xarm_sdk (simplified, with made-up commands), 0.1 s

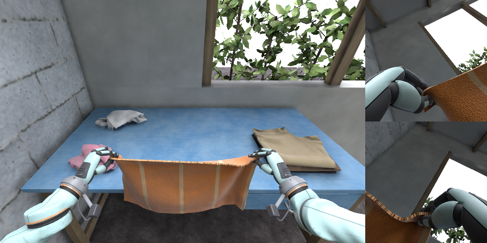R 556 -218 1008, 79 38 -49, 53 0 85, 0, tips 13 38 105, 19 44 106, 3 41 105. L 556 213 1008, 78 -39 -48, -53 0 -85, 0, tips 11 -38 103, 19 -45 105, 3 -43 104. Base. Head 0 24. Camera 155 0 1388, 85 0 -52, 0 -100 0
right.set_servo_cartesian([556.2, -217.9, 1008.1, 119.7, -11.8, 109.4])
right.set_gripper_position(0)
right.move_thumb(13.2, 38.3, 104.6)
right.move_index(18.9, 43.6, 106.0)
right.move_middle(3.4, 40.8, 105.2)
left.set_servo_cartesian([556.4, 213.2, 1008.2, -119.7, -12.0, -109.5])
left.set_gripper_position(0)
left.move_thumb(11.0, -38.1, 102.7)
left.move_index(18.9, -44.8, 105.2)
left.move_middle(2.5, -42.6, 104.0)
base.move(0.0, 0.0, 0.0)
head.move(0.1, 24.2)

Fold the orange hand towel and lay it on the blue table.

right.set_servo_cartesian([575.2, -217.8, 1002.9, 122.1, -13.2, 109.4])
right.move_thumb(19.4, 78.9, 75.6)
right.move_index(13.4, 13.4, 86.6)
right.move_middle(5.3, 26.1, 96.3)
left.set_servo_cartesian([576.4, 213.9, 1003.0, -122.0, -13.3, -109.5])
left.move_thumb(18.9, -72.8, 77.9)
left.move_index(15.1, -18.8, 89.3)
left.move_middle(4.6, -30.9, 97.2)
base.move(-0.1, 0.0, 0.0)
